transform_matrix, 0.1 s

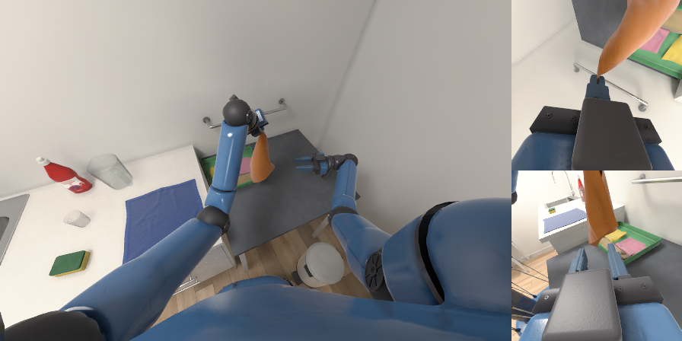R 578 -300 1013, 22 96 -15, 97 -23 0, 40. L 641 -126 1202, 58 -41 -71, 3 88 -48, 2. Base. Head -10 52. Camera 105 -13 1630, 60 -11 -79, -17 -98 0
right matrix: 0.034 0.974 0.225 0.578 0.142 -0.227 0.964 -0.300 0.989 -0.001 -0.146 1.013; gripper: 0.040
left matrix: -0.814 0.026 0.580 0.641 -0.262 0.875 -0.407 -0.126 -0.518 -0.483 -0.706 1.202; gripper: 0.002
base: 0.000 0.000 0.000
head: -0.176 0.909

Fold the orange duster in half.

right matrix: 0.022 0.979 0.201 0.575 0.144 -0.202 0.969 -0.294 0.989 0.007 -0.145 1.015
left matrix: -0.806 0.125 0.578 0.643 -0.152 0.901 -0.407 -0.124 -0.572 -0.416 -0.707 1.203; gripper: 0.003
